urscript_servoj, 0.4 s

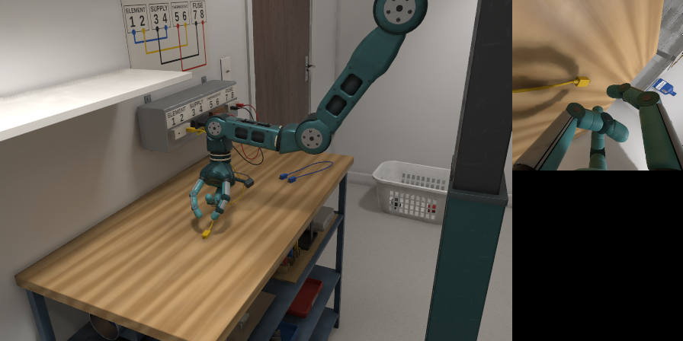R joints -6 25 72 7 -98 -92, 500 166 59, -11 73 -68, -10 67 73, 35, tips 0 30 106, 21 12 152, -21 12 152. Torso joints 777. Base. Camera -57 1010 603, 40 -83 -39, -90 -43 -4
servoj([-0.1036, 0.4407, 1.2640, 0.1267, -1.7109, -1.6004])
rq_move(195)
set_thumb([0.000, 0.030, 0.106])
set_index([0.021, 0.012, 0.152])
set_middle([-0.021, 0.012, 0.152])
set_torso([0.777])
set_base([0.000, 0.000, 0.0000])

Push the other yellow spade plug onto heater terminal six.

servoj([-0.1056, 0.4393, 1.2521, 0.1172, -1.6931, -1.6018])
set_index([0.021, 0.013, 0.153])
set_middle([-0.020, 0.012, 0.152])
